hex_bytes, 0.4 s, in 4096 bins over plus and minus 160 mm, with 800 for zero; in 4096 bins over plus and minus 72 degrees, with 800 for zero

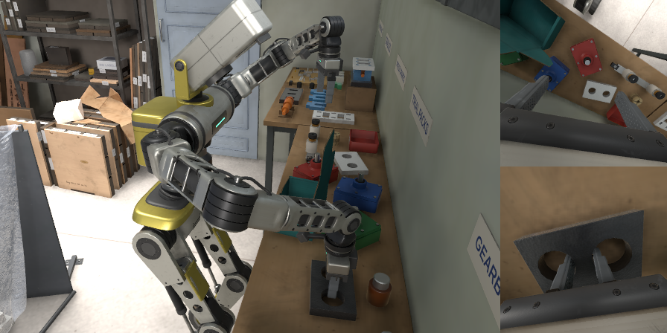R 210 702 685, 0 100 0, 16 0 99, 30. L 249 382 1219, 0 100 0, -7 0 100, 110. Base. Camera 718, 1 47 88, 100 -1 0

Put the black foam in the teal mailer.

7FF7FD780800800800BE6800800800800800800000800800800
